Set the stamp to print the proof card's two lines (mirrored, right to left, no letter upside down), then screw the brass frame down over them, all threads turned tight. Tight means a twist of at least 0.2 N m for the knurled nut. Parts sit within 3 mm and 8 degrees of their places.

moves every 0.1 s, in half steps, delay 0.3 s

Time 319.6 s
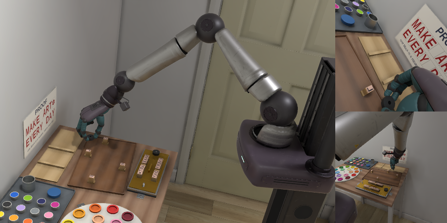C530 R466734592500600502412501452018t516531624i524564625m506565625r490543556l478541551e555624611

R577502433497378498500
R578502434498378496500
R578502434498378496500
R578502434500378497500
R577502433500378497500
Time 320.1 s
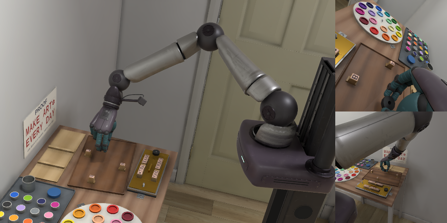C530 R480734579499600501479501402018t516531624i524563625m506565625r490543556l478542551e558636621

R577502433501380496500
R577502433501380496500
R577502433502378497500
R577500433501378498500e455498433
R575500434501380498500e459506438
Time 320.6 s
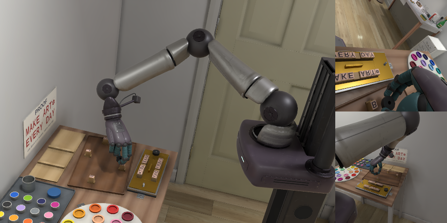C530 R495734565499600500560501420018t516531624i524563625m506565625r490543556l478542551e549640614

R573502438501384498500
R565508444501398498500
R551514456501418498500
R536518470501444498500
R519518485501468498500
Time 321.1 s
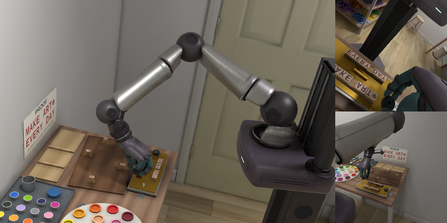C530 R510734551499600500600501492018t516531624i524563625m506565625r490543556l478542551e540639602

R510514493
hold
hold
R502500501
hold
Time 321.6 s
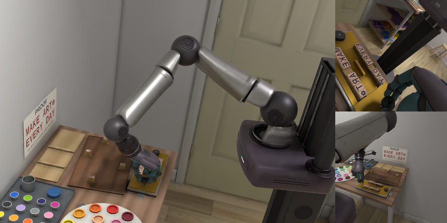C530 R515738546500600500597500524018t516531624i524563625m506565625r490543556l478542551e536640593

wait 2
R500500503
hold
R500502503
R500504503
R502506501
R502508501
R502508501
R502508501
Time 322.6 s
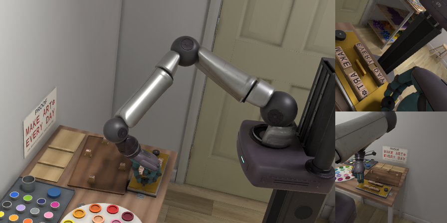C530 R515738546500600500597500524018t516531624i524563625m506565625r490543556l478542551e536640593

R502508501
R502506501
R502506501
hold
R502502501
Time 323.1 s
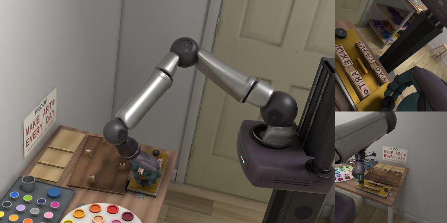C530 R515740546500600500597500524018t515531624i524563625m506565625r490543556l478542551e536641593

hold
hold
R502500501500524500500
R502500501500550500500e511510531
R503500502499588502500
R503500502499614502500t502516495m499489495
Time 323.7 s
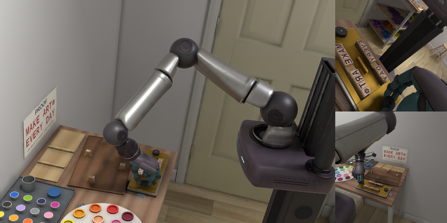C530 R515741546500600500597500524018t515531624i524563625m506565625r490543556l478542551e535642593

R503500502499634502500
R503500502500642500500
R503498502498644499500
R503498502498646499500e583466586
R503498502499646502500
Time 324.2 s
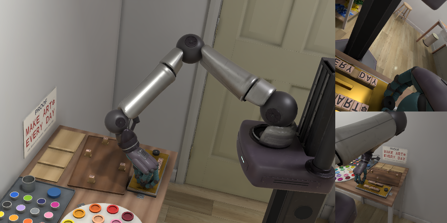C530 R516741546499600500591501458018t515531624i524563625m505564625r490543556l478542551e541642604

R504498501499646502500
R503498500499646502500
R503498500499646502500
R504498498499646502500
R502498497499646502500
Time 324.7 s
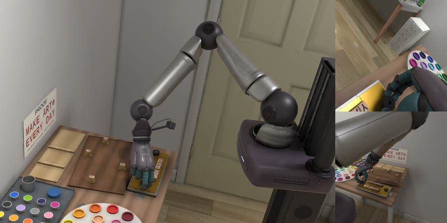C530 R516741546500600501522501402018t515531624i524563625m505564625r490543556l478542551e556634619

R502498497499644502500e467422394
R501498498502644501500e451442379
R500498500502644501500m501491497
R502498501504644501500
R502500501504644501500e434504379
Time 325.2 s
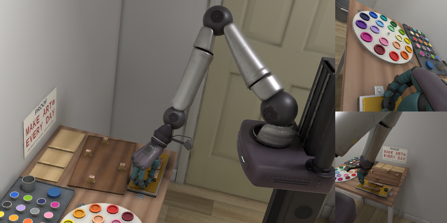C530 R516741546501600499421500438018t515530624i523562625m505563625r490543556l478542551e559617610

R503500500504644501500
R501500498503644500500e442532408
R501500498503644500500
R501500498501644498500
R501500498501644498500e458552460
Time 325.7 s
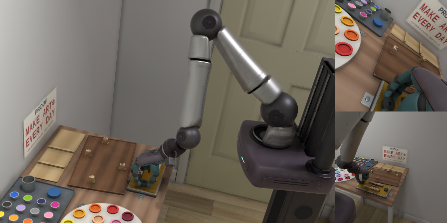C530 R516741546500600499403500525018t515530624i524562625m507563625r490543556l478542551e547613587

R501500498501644498500
R501500498500646500500
R500500497498646499500
R498500499498644499500
R500500500498644499500
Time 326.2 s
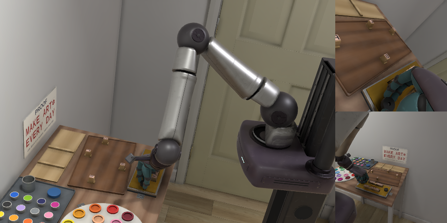C530 R515741546499600500480499598018t515529624i524561625m507563625r490543556l478541551e538622575

R500500500498644499500
R499500502497646500500t503518495m499491496
R499500502497646500500
R499500502497646500500
R499500502499644502500e529536610
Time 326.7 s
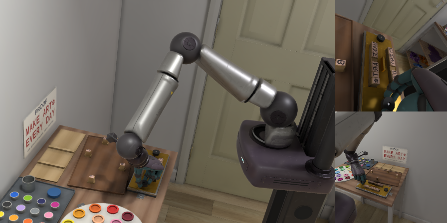C530 R515741546500600501565499576018t515529624i524562625m507563625r490543556l478541551e534631578

R500500503499644502500e546558646
R500500503499642502500t502514496i499496498m500493497e562566659
R500500503497624500500t501505499i500499499m500498499e567556637
R499500502497598500500t501499500i500501500m500501500e561544605
R499500502497562500500t501496500i500503500m500502500
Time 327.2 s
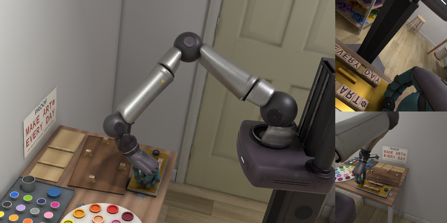C530 R516741546500600502599500485018t515530624i524562625m506563625r490543556l478541551e538637596

Rt501495500i500505501m500504500
hold
R498500499499504502500i500502500
Ri500501500
R500498500i500501500m500499500r500498503l500499501
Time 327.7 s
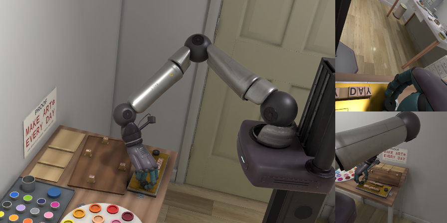C530 R516741547501600501570500429027t515525625i524566625m506568625r490543556l478541551e548645616

Rr500498506l501498505
Ri500501500l500499504
Rt500501500i500501500l500499502
R500500500r500500502l500500502
Rr500500502
Rr500500502
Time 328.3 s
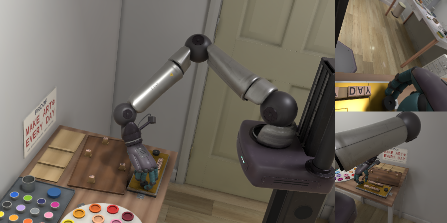C530 R516741547501600500569500428029t515524625i524568625m506569625r490540561l478540555e549645616

R500498500r500500502l501500502
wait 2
R501498498500478500500
R501498498500450500500
R502498497500414500500
R502496497500386500500m501500500
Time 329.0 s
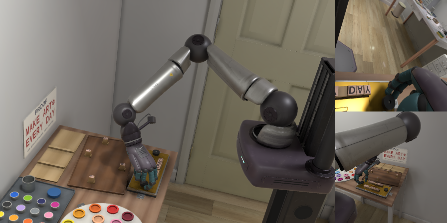C530 R515741547500600500569500428029t515525625i524569625m506569625r490540565l479540558e549645616

R502494497500366500500
R502492497500358500500l500500501
R502494497502356501500r500500501
R502494497502356501500
R502494497503356500500m499500500e475482433
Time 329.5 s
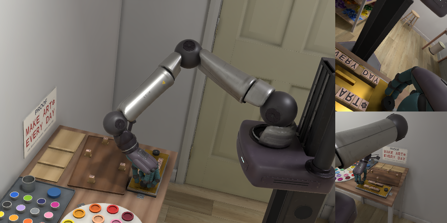C530 R515741546500600500599500488029t515525625i524569625m507569625r490540565l479540558e540647605

R502496497503354500500
R504496498503354500500
R503498500502356501500
R503498500500356500500l500499501
R503498500500356500500e517452501
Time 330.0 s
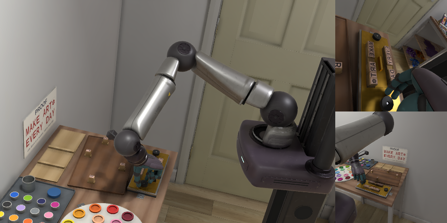C530 R515740546500600500563500578029t515525625i524569625m506569625r490540566l479540559e534644590

R504498501501356498500
R504498501502356501500
R503498502502356501500e543446546
R504498501500356500500
R505498504500356500500
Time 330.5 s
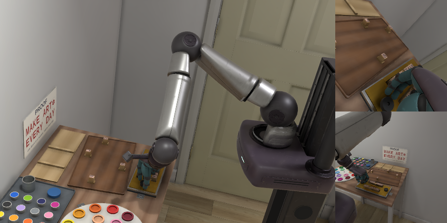C530 R515740546500600500466500594029t515525625i524569625m506569625r490540566l479539560e536634588

R504498501500356500500e575450583
R505498504500356500500
R503498502499356502500
R502498504499356502500
R502498504499356502500
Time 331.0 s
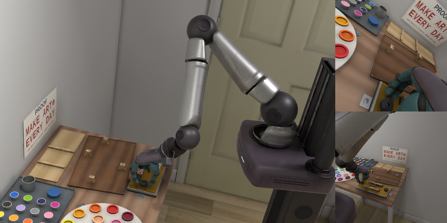C530 R516740546500600500402500521029t515525625i524569625m506569625r490540566l479539560e547623599

R502498507500356500500
R501498508500356500500
R500500510500356500500e496534525
R498500509498358499500e473546509
R498498503498358499500e452550491
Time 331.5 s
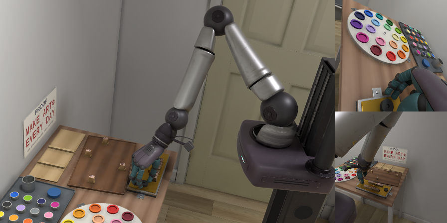C530 R516740545499600501431500428029t515525625i524569625m506569625r490540566l479539560e560617611

R496498502500356497500
R496498502501356498500
R496502502501356498500
R496502499501358498500
R497502498501358498500
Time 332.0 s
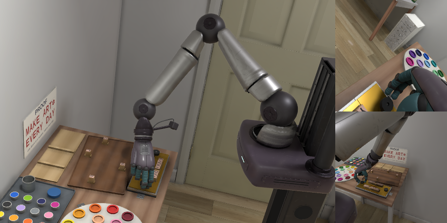C530 R516740546499600500526501403029t515525625i524569625m506569625r490540566l479539560e555625612

R498502496501358498500
R498502496501360498500t500506500i500495500m500495500
R498502496501378498500
R498500496501404498500t500505500i500495500m500495500
R500500497501442498500t500499500i500495500m500499500
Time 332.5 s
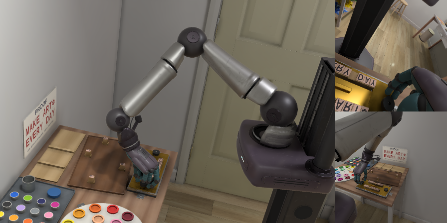C530 R516741547499600500596501471028t515525625i524568625m506568625r490540566l479539560e541634599

R498500499500470500500t500506498i499497499m500497498l500501499
R500500500500490500500t500513496i499495498m500494497r500500497l501501498
Rt501518494i499492497m500491496l501500497
Rt501516495i499491497r500500497l501500497
Rt500510497i499494498m500494498r500500497
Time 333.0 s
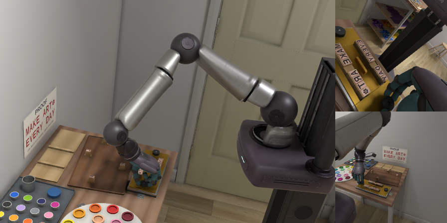C530 R516741546500600500597500523021t516529625i524564626m506565626r490540566l479539560e535635587

R502498501500512500500r500500497l500500498
R502498501500534500500r500500497l500500498
R502498501499566502500r500500497l500500498
R502498501499600502500
R502498501499626502500r500501498l500501498
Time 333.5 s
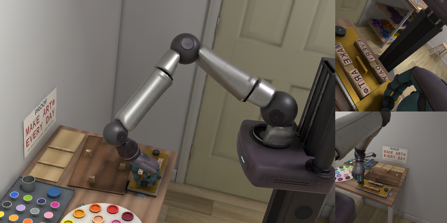C530 R515741546500600500598500521019t515531624i524564625m506564625r490540561l479539555e535635587

R502498501500640500500
R502498501500644500500
R502498501500644500500r499501499l500501499
R502498501497644500500t502512497i499493499m500493498
R502498501497644500500t502511497i499494498m500494498r499501499l500501499
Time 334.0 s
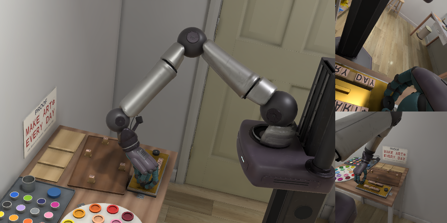C530 R516741546500600501586501448019t515530624i524564625m506564625r491541558l479540552e541634598

R502498501499644502500m500495498r500501499
R502500501499644502500t501512497
R502500501499644502500i498495499r500501499
R500498500499644502500t502514496m500495498
R500498500500644500500t502516496i499494499m500494498
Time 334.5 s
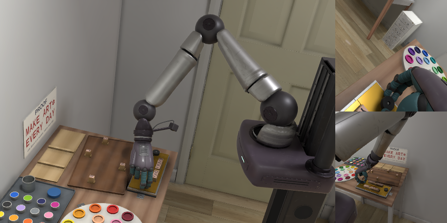C530 R516741546500600500501500400019t515530624i524563625m506563625r490542556l478542551e555626613

R500500500502644501500t503517495i499493498m500493498
R500500500502644501500e457504454
R503500500503644502500e437524444
R503500500502644501500
R503500500503644500500e416546423
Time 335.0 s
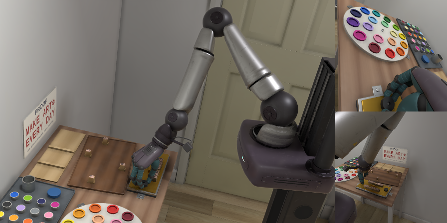C530 R516741546501600499415500447018t515529624i524563625m506563625r490543556l478542551e560619612

R501500498503644500500
R501500498503644500500e422558420
R500500497503644500500
R501500496503644500500e444566442
R500500497503644500500
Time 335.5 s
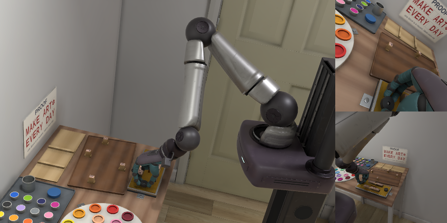C530 R516741546500600499410501544018t516530624i524563625m506563625r490543556l478542551e546625600

R500500497501644498500
R500500497500644500500
R500500497500644500500e483556499
R498500499500644500500
R498500499498644499500
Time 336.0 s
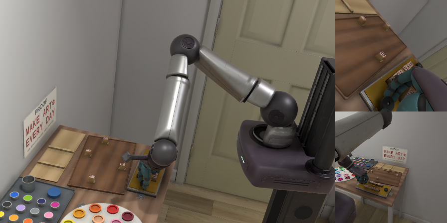C530 R516741546500600500490500600018t516530624i524563625m506563625r490543556l478542551e535637588

R497500500498644499500
R499500502499644502500
R499500502499644502500e525530569
R499500502499644502500
R499500502499644502500
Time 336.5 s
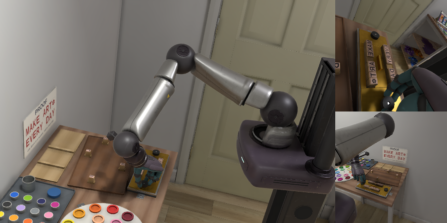C530 R516741546500600500579500561018t515530624i524563625m506563625r490543556l478542551e533646591

R499500502499646502500
R499500502497634500500t501509498i499496499m500497499
R499500502497612500500t501500500i500500501m500499500
R499500502497578500500t500498500i500502500m500502500
R499500502499544502500t501496500i500504500m500504500
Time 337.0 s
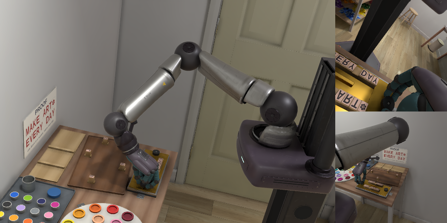C530 R516741546500600501594501465018t515530624i524563625m506563625r490543556l478542551e541650607

Rt501496500
hold
R501500498t500499500m500501500r500499502l500499501
Ri500501500r500497503l501497503
R501500498500496500500r500498506l501498505
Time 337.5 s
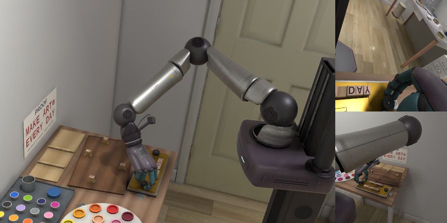C530 R515741546500600500569500428027t515525624i524567626m506568626r490543556l478542551e549648617

R501500498500478500500r500499504l500499503
R501498498500452500500l500500502
R501498498500416500500r500500502l500500502
R501496498502386501500
R501494498502366501500r500500502l501500502
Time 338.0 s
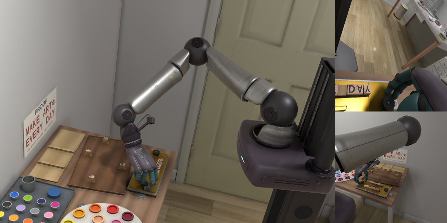C530 R515742546500600500571500430029t515525624i524568626m506568626r490540561l478539555e549649617

R502492497502358501500r500500502l501500502e445498407
R502492497501356498500r500500502e456492416
R502494497501356498500r500500502l500500501
R503496500503356500500l500500501
R503496500503354500500
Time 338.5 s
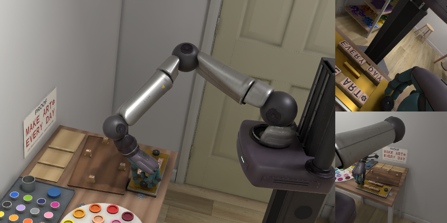C530 R515741546499600500600501508029t515525624i524568626m506568626r490540564l479539558e538649603

R503496500502354501500
R503496500500356500500e501460473
R503498500500356500500
R504498501502356501500
R504498501502356501500e523450515
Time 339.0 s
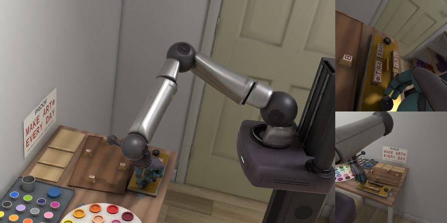C530 R515740546500600500545500589029t515525624i524568626m506568626r490540566l479539560e533644590

R504498501502356501500
R503498502500356500500
R503498502500356500500e555444560
R503498502500356500500
R504498501500356500500e576450581
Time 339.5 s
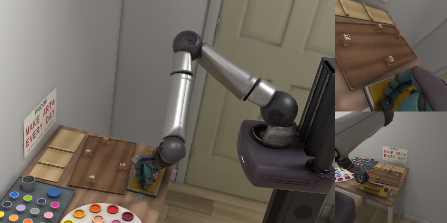C530 R516740546500600500448500585029t515525624i524568626m506568626r490540566l479539560e537634590

R504498501500356500500
R503498502499356502500
R502498504499356502500
R502498504499356502500
R502498507500356500500
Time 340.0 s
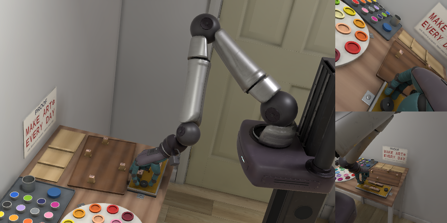C530 R516740545501600500401501511029t515525624i524568626m506568626r490540566l479539560e550623604

R501498508500356500500
R500498510500356500500e495528516
R500500507498356499500
R498498503498356499500
R496498502498358499500
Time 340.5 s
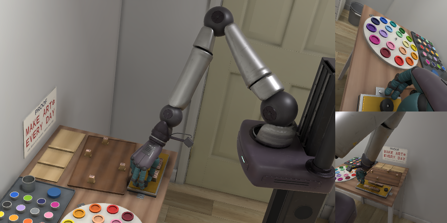C530 R516740545499600501447500415029t515525624i524568626m506568626r490540566l479539560e561618612

R496500502501358498500
R496502502501358498500
R496502499501356498500
R497502498500356497500
R498502496501356498500
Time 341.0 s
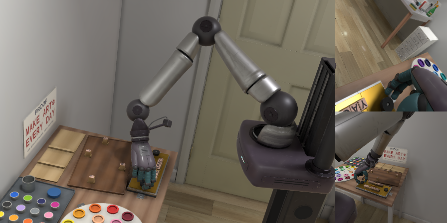C530 R516741546499600500544501410029t515525624i524568626m506568626r490540566l479539560e552627610

R498502496501360498500t500505500i500494500m500494500
R498502496501380498500
R498500496501406498500t500505500i500494500m500494500
R498500496501442498500t500499500i499496500m500499500
R498500499502470501500t500506498i499495498m500497498l500500499
